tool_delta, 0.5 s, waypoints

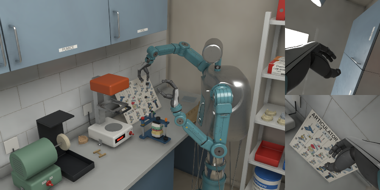R 5 693 1995, 18 97 -15, -84 23 50, 32, tips 15 24 125, 24 70 125, 7 70 125. L 99 552 1477, -84 -52 14, -53 84 -4, 36, tips 15 -21 124, 24 -72 126, 6 -72 125. Base. Camera 1896, -1 38 92, 100 2 0

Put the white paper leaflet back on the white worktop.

R501495501501500500501t500500500i500500500m500501500 L500500500500500500500 B500500500
